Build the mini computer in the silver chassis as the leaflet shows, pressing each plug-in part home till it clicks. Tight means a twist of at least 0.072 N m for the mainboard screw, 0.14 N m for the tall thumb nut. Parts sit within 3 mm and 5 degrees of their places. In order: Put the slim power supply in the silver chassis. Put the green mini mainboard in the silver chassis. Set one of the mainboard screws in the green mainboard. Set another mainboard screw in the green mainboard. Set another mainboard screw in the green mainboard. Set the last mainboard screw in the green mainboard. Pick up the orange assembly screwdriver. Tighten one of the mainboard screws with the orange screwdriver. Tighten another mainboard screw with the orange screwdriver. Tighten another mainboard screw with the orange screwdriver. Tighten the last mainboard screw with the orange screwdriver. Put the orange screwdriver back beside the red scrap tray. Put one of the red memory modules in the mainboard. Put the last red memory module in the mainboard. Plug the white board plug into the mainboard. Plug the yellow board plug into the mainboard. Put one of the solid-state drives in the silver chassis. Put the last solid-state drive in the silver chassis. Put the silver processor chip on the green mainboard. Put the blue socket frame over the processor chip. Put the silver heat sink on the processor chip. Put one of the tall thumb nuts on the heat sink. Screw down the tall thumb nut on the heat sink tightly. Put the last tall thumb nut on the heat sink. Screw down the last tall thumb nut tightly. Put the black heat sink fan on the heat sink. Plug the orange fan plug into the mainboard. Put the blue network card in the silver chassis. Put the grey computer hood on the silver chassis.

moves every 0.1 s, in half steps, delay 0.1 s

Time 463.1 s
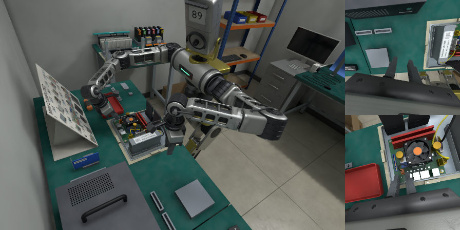C540 R450672441542586528554501416016e447617494 L511647370498600498473502596028e581588359

R491450541495506509500 L400530515496490506500e404478509
R489456575494510516500 L400530515496490506500e403484513
R487462595491510519500 L400528515497490508500e405492517
R486466600491510519500 L399530513495490509500
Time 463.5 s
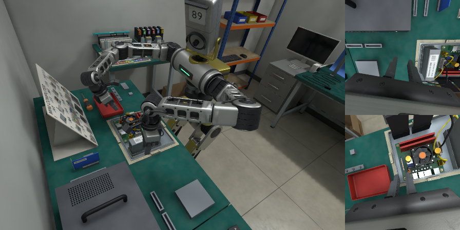C540 R448662452536590523549502413016e442608514 L490654374494600495465503594028e559585362

R486464600491510519500 L399530513494488507500
R486464600491512519500 L401530512496488506500
R487464601491512519500 L401528512496490506500
R485466602492510521500 L401528512494490507500
